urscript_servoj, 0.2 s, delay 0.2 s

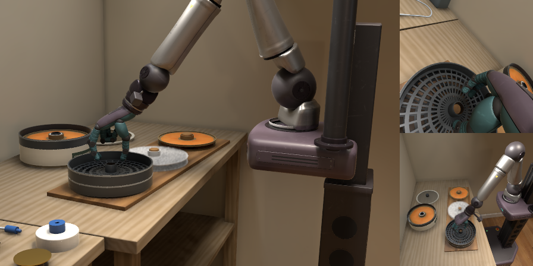R joints -29 28 -7 118 -124 4 133, 502 183 952, 0 0 -100, 97 24 0, 52, tips 15 13 125, 24 81 126, 6 81 126, -10 40 66, -22 39 60. Torso joints 723. Base. Camera -122 1390 1344, 29 -93 -24, -95 -31 2
servoj([-0.5064, 0.4877, -0.1239, 2.0525, -2.1646, 0.0616, 2.3266])
rq_move(116)
set_thumb([0.015, 0.013, 0.125])
set_index([0.024, 0.081, 0.126])
set_middle([0.006, 0.081, 0.126])
set_ring([-0.010, 0.040, 0.066])
set_little([-0.022, 0.039, 0.060])
set_torso([0.723])
set_base([0.000, 0.000, 0.0000])

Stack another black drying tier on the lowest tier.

servoj([-0.4563, 0.5017, -0.0659, 2.0521, -2.1850, 0.0873, 2.3348])
rq_move(143)
set_thumb([0.015, 0.018, 0.125])
set_index([0.024, 0.076, 0.126])
set_middle([0.006, 0.075, 0.126])
set_little([-0.022, 0.039, 0.059])
